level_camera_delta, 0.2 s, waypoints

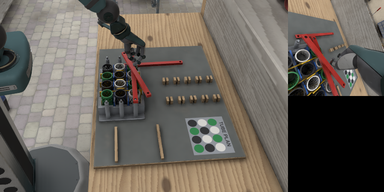R -31 661 827, -6 97 -25, 88 17 45, 0, tips 32 60 114, 21 43 63, 5 48 120. Base. Camera 843, 1 71 70, 100 -2 0

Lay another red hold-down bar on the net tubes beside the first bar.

R504500502509515495500t500503498i500499501m500500500 B500500500
